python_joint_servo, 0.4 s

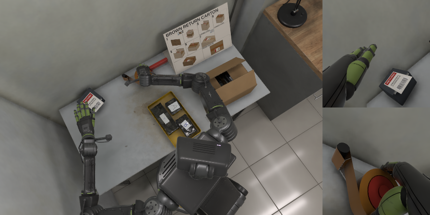R joints 56 33 -64 76 25 -77 76, 618 -258 62, 1 0 -100, 83 -55 1, 96, tips 16 -5 125, 21 111 120, 4 112 121, -13 109 120, -28 107 101. L joints 60 47 -65 100 44 -35 30, 609 133 210, 39 -24 -89, -77 45 -46, 29, tips 56 -104 74, 27 -143 97, 4 -153 102, -18 -145 98, -40 -123 85. Torso joints 413. Base. Camera 58 78 1482, 23 -18 -96, -76 -65 -6
right.servo_j([0.978, 0.575, -1.118, 1.333, 0.443, -1.341, 1.320])
right.gripper.move(0.096)
right.move_thumb(0.016, -0.005, 0.125)
right.move_index(0.021, 0.111, 0.120)
right.move_middle(0.004, 0.112, 0.121)
right.move_ring(-0.013, 0.109, 0.120)
right.move_little(-0.028, 0.107, 0.101)
left.servo_j([1.054, 0.825, -1.134, 1.737, 0.773, -0.607, 0.521])
left.gripper.move(0.029)
left.move_thumb(0.056, -0.104, 0.074)
left.move_index(0.027, -0.143, 0.097)
left.move_middle(0.004, -0.153, 0.102)
left.move_ring(-0.018, -0.145, 0.098)
left.move_little(-0.040, -0.123, 0.085)
torso.move(0.413)
base.move(0.000, 0.000, 0.000)

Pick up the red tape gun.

right.servo_j([1.017, 0.621, -1.093, 1.480, 0.483, -1.473, 1.323])
right.gripper.move(0.087)
right.move_thumb(0.014, 0.027, 0.127)
right.move_index(0.020, 0.093, 0.125)
right.move_middle(0.004, 0.101, 0.123)
right.move_ring(-0.012, 0.103, 0.122)
left.move_thumb(0.056, -0.105, 0.074)
